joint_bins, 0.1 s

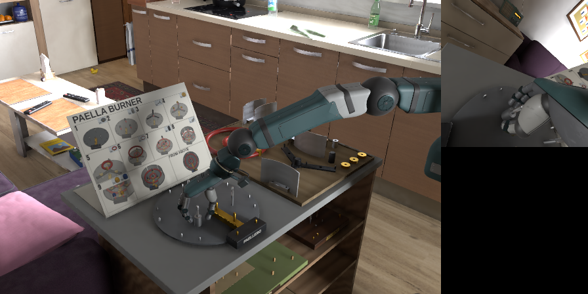R joints -55 79 35 28 0, 499 661 41, 0 1 -100, 57 82 1, 32, tips 15 24 124, 24 71 125, 7 71 125. Torso joints 653. Base. Camera -254 1258 751, 66 -59 -46, -66 -75 1

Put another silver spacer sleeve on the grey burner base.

128 120 136 128 128 86 128 128 128 128 128 128 128 128 128 128 128 128 128
